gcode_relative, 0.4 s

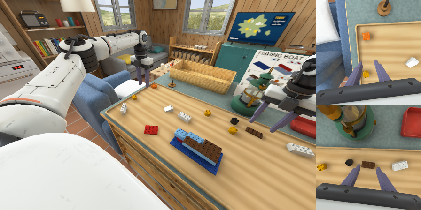R 639 -142 71, 5 -1 -100, -14 -99 0, 61. L 573 484 88, 0 0 -100, 7 -100 0, 45. Base. Camera 138 50 431, 61 45 -65, 59 -80 0

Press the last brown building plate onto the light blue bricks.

T1 G91 G1 X0.3 Y-0.2 Z-8.3
